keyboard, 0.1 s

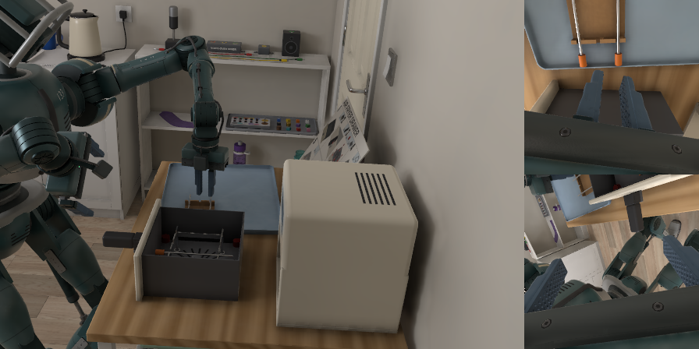R -301 508 959, 17 70 69, -4 71 -71, 110. L -111 688 1284, 1 100 -1, 98 -1 -21, 20. Base. Camera 1587, 2 44 90, 100 -5 0

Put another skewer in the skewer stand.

L> d2 f14 w6 q4
